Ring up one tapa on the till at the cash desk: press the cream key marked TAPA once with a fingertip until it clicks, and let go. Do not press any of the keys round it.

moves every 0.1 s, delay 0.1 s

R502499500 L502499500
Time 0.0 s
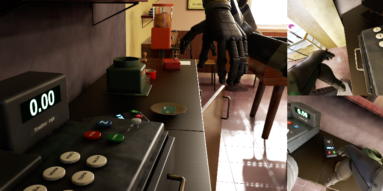C518 R551542526491596475403496522096t515488623i521606624m504606625r487607622l472604602e620538585 L540535416489599506474491596096t515512623i521394624m504394625r487393622l472396602e575523495

Lt507496501i500497499m500499500
Lt537473501i501491496m500491499r500496499
Lt557443487i503475486m500478495r499487495l497496497
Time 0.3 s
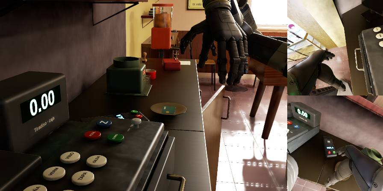C518 R551541526491596475403497522096t515488623i521606624m504606625r487607622l472604602e620538585 L540535416490599506474491596096t515512623i521394624m504394625r487393622l472396602e575523495

R501500499 L501500499t549419466i505470479m500462483r497472485l494491493
Lt509414453i504473478m500465480r496470480l490484486
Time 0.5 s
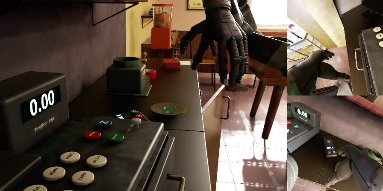C518 R551541526491596475403497522096t515488623i521606624m504606625r487607622l472604602e620538585 L540535416490599506474491596088t553486623i522384620m504383624r487388620l471395602e575523495

Lt485440464m501479484l491484485
Li501495495m501492492r498491492l495493493
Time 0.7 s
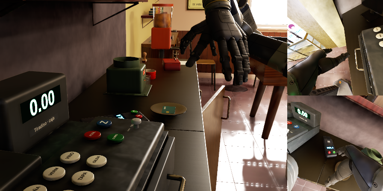C518 R551542526491596475403497522096t515488623i521606624m504606625r487607622l472604602e620538585 L540535416490599506474491596053t579428593i525365607m504355610r485366608l466388597e575523495

Lt489491495i499500500m500500499l498498497
Lt496506505i493523517m499525515r500511509l499501501
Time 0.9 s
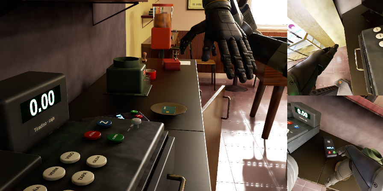C518 R551542526491596475403497522096t515488623i521606624m504606625r487607622l472604602e620538585 L540535416490599506474491596030t563401576i526361602m505350606r483358600l462380590e575523495

Lt493521512i490557526m499575515r502551521l502523512
Lt483535511i494577518m501599479r505590499l510562506
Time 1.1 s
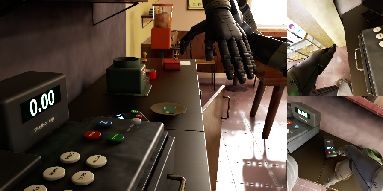C518 R551542526491596475403497522096t515488623i521606624m504606625r487607622l472604602e620538585 L540535416490599506474491596023t558400577i523368609m504355612r483360603l462383592e575523495

Lt471543501i498560505m503572454r506584459l515574476
Lt471537494i501531497m502529460r505546447l511549456
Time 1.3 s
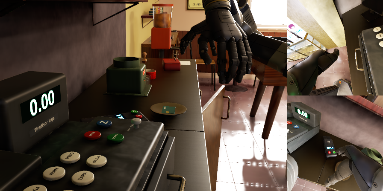C518 R551542526491596475403497522096t515488623i521606624m504606625r487607622l472604602e620538585 L540535416490599506474491596000t550418588i516416629m504427619r485414620l466412605e575523495

Lt481523494i500509498r502511466l507516465
Lt492508496i500504499m500502493l503501486
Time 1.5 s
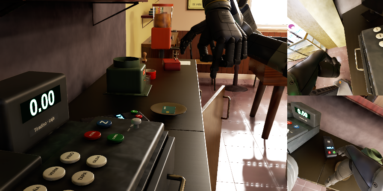C518 R551542526491596475403497522096t515488623i521606624m504606625r487607622l472604602e620538585 L540535416490599506474491596000t531445585i517447626m506455582r490459577l475460575e575523495

Lt497502498i500503499m500500495l501500496
L498500498499501501500t499501499i500503499m500500496
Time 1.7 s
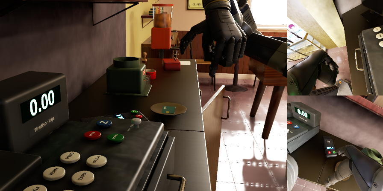C518 R551542526491596475403497522096t515488623i521606624m504606625r487607622l472604602e620538585 L540535416490599506474491596000t523455582i517449625m506456578r490460567l477462562e575523495

L493501495498504502500t499501499
L484504489497507504500t499501498
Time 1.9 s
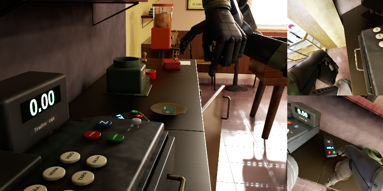C518 R551542526491596475403497522096t515488623i521606624m504606625r487607622l472604602e620538585 L540535416489599506475491596000t523455582i517451625m506456575r490460566l478461560e575523495

L475506482495510506500
L467509478493513506500e493504495
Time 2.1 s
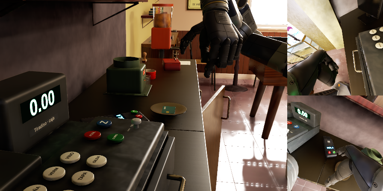C518 R551542526491596475403497522096t515488623i521606624m504606625r487607622l472604602e620538585 L536536414487599504480493598000t522456581i517452625m506456574r490460566l478461560e574524494

L463511475492515506500e492504494
L461512474491516507500e488507491
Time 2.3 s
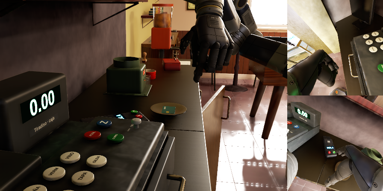C518 R551542526491596475403497522096t515488623i521606624m504606625r487607622l472604602e620538585 L528538409483599501490498599000t521456580i517452625m506456574r490460566l478461560e572524493

L460513473491515507500e487508490
L459514474491515506500e486506487
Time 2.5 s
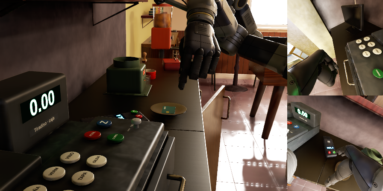C518 R551541526491596475403497522096t515488623i521606624m504606625r487607622l472604602e620538585 L519541403478598497502504600000t521456580i517452625m506456574r490460566l478461560e569525491

L459515474491516505500e485507485
L460517473490516505500e484508483
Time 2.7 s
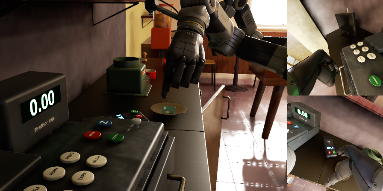C518 R551542526491596475403496522096t515488623i521606624m504606625r487607622l472604602e620538585 L510544397474596493513510599000t521456580i517452625m506456574r490460566l478461560e566526488

L460518473490516504500e484506481
L461519475491516503500
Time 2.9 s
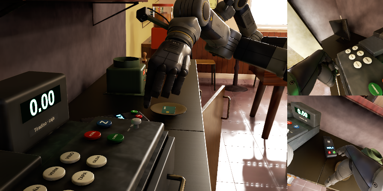C518 R551542526491596475403497522096t515488623i521606624m504606625r487607622l472604602e620538585 L500548391470595490524518595000t521456580i517452625m506456574r490460566l478461560e563528484

L463520476491516503500
L465521477490516502500
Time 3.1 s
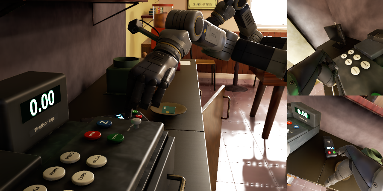C518 R551542526491596475403496522096t515488623i521606624m504606625r487607622l472604602e620538585 L491552385467594487535524590000t521456580i517452625m506456574r490460566l478461560e559528479

L468522479490516501500
L473521483492515501500e488505476
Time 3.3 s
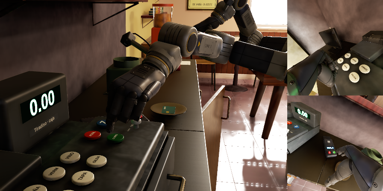C518 R551542525491596475403496522096t515488623i521606624m504606625r487607622l472604602e620538585 L483557380464592485545531583000t521456580i517452625m506456574r490460566l478461560e555530473

L479519486493514501500e491503479
L486514490494511500500
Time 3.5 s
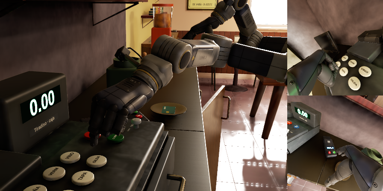C518 R551542525491596475403497522096t515488623i521606624m504606625r487607622l472604602e620538585 L476562375463591484554536576000t521456580i517452625m506456574r490460566l478461560e553531468

L493509494496507500500
L497504498498504500500
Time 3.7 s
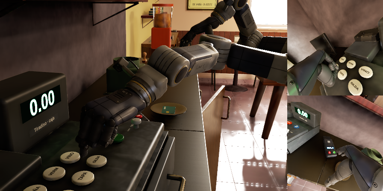C518 R551542525491596475403497522096t515488623i521606624m504606625r487607622l472604602e620538585 L473565373462591483561539569000t521456580i517452625m506456574r490460566l478461560e551532464

hold
hold
